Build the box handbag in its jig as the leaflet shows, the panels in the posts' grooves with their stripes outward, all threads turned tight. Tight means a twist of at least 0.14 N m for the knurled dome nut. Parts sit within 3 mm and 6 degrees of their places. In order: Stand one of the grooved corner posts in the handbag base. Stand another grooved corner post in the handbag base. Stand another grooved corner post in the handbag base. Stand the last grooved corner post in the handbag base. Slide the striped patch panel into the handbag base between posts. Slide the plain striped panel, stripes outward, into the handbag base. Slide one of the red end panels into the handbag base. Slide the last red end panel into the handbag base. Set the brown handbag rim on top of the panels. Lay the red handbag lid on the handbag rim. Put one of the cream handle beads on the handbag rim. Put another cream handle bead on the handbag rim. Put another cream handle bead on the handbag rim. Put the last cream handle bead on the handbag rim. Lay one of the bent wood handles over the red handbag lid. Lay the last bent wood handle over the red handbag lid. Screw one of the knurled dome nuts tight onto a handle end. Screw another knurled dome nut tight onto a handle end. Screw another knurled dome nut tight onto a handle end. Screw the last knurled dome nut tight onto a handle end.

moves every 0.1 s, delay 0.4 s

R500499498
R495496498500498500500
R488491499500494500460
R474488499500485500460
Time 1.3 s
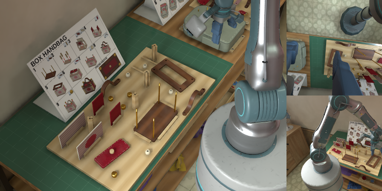C550 R575778549500600501429500429090e581643485

R458488499500476500460
R446490500500468500500
R441492501500463500500
R441494500500459501460
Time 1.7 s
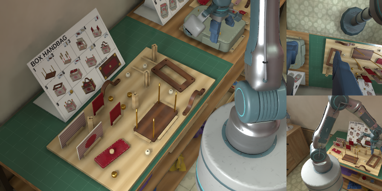C550 R570776549500600500436500423090e579642483

R442495500500457501474
R442495500500457501500
R441496500500458501500
R441496500500462501500
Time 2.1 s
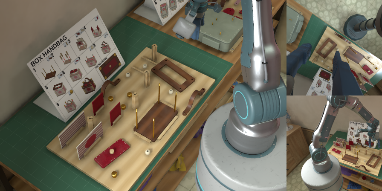C550 R547773550501600501480501402050e570644483

R444497500500466501500
R454497499500475500500
R468498499500484501500
R482499499500492501500
